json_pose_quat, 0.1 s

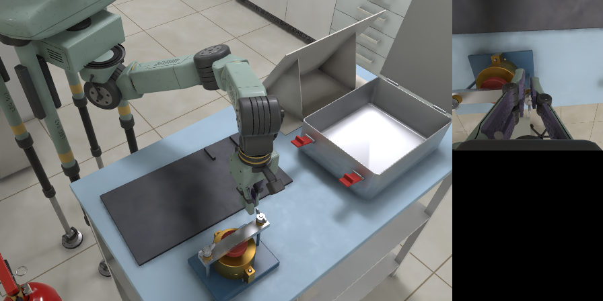R 794 -158 150, 0 0 -100, 45 89 0, 8. Base. Camera 1025 -643 862, -36 59 -72, 85 53 1
{"arm": {"position": [0.794, -0.158, 0.150], "rotation": [0.001, 0.233, 0.973, 0.001], "gripper": 0.008}, "base": [0.000, 0.000, 0.000]}

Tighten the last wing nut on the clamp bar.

{"arm": {"gripper": 0.036}}
